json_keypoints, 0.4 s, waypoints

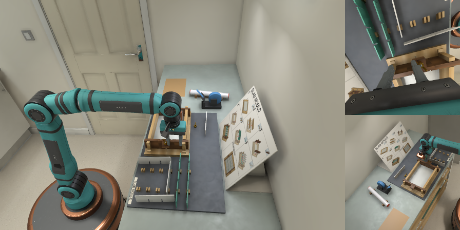R 685 -168 108, 0 0 -100, -95 32 0, 46. Camera 593 -861 845, 10 77 -63, 98 -19 -7
{"arm": {"points": [684.7, -168.3, 227.6, 716.2, -178.8, 107.6, 653.8, -157.6, 107.5]}}

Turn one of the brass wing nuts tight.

{"arm": {"points": [653.9, -163.2, 227.5, 686.6, -168.1, 107.6, 621.5, -157.2, 107.5]}}
